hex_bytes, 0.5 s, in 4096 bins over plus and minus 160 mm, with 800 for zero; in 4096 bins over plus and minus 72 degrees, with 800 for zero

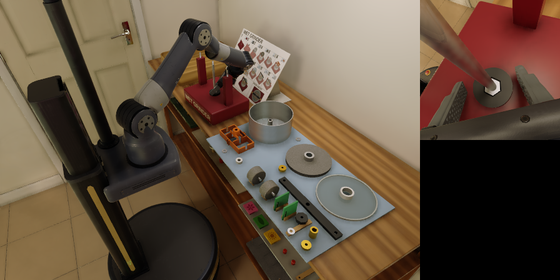R -29 738 1264, -64 73 23, 34 0 94, 70. Base. Camera 841, -5 65 76, 100 7 0

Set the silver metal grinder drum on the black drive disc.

B5A7F74067FE7E97FE5CC800800800
